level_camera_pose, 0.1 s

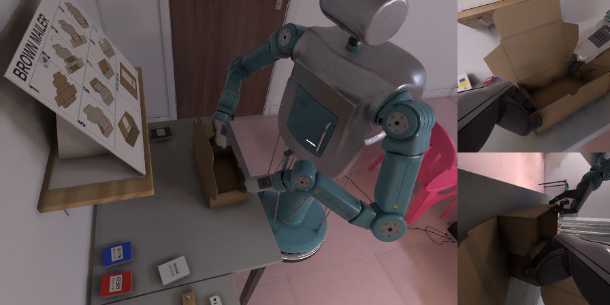R -27 770 694, -66 72 -22, 38 7 -92, 0, tips 20 38 125, 17 50 124, 7 45 63. L 134 768 544, -16 91 38, 96 6 27, 0, tips 14 -40 123, 18 -54 124, 7 -45 63. Base. Camera 822, 6 73 68, 100 -9 0
R493692423434572478538507408000t500500500i500500500m500500500 L533692386484591538596506527000t500500500i500500500m500500500 B500500500

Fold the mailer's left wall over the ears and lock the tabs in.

R493693424434572479538507408000t504525489i506473484 L534694385488595528596504527000t501493498i500505498
